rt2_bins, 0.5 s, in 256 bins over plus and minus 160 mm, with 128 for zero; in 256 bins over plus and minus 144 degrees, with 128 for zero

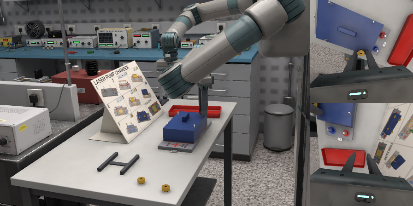R 506 -179 120, -1 0 -100, 99 -16 -1, 42. L 354 -5 91, 0 0 -100, 29 -96 0, 33. Base. Camera 282 1595 633, 17 -94 -29, -99 -16 -5

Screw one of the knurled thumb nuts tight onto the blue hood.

0 128 128 128 128 128 128 170 127 129 128 128 128 74 220 128 128 128
